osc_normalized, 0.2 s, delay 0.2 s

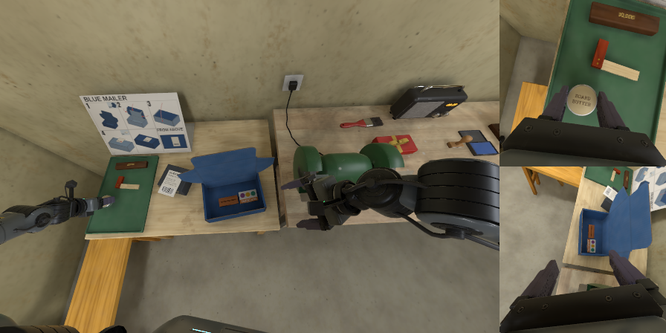R 340 -91 369, 1 52 -85, 80 51 32, 94. L 305 686 46, 40 10 -91, 24 -97 0, 54. Base. Camera 220 10 831, 41 7 -91, 16 -99 0

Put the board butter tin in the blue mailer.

[0.000, 0.000, 0.000, 0.000, 0.000, 0.000, -1.00, 0.047, -0.253, 0.170, 0.000, 0.000, 0.000, 0.15, 0.000, 0.000, 0.000]
